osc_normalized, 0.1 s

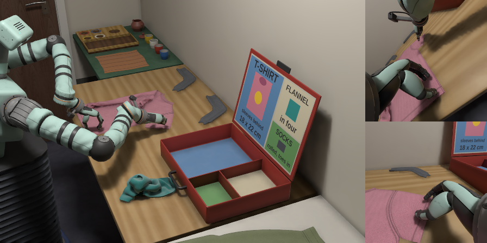R 657 -278 808, 51 49 -71, 69 -73 0, 21, tips 12 16 105, 12 63 105, 5 37 63. L 405 -151 809, 0 0 -100, -98 21 0, 32, tips 12 -17 104, 18 -61 105, 4 -61 105. Base. Camera -330 -1801 1882, 51 69 -51, 80 -60 -2

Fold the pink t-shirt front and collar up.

[0.000, -0.001, -0.024, 0.000, 0.000, 0.000, 0.48, 0.000, 0.000, 0.000, 0.000, 0.000, 0.000, 0.000, 0.000, 0.000, -0.003, -0.007, -0.025, 0.000, 0.000, 0.000, 0.22, 0.000, 0.000, 0.000, 0.000, 0.000, 0.000, 0.000, 0.000, 0.000, 0.000, 0.000, 0.000]
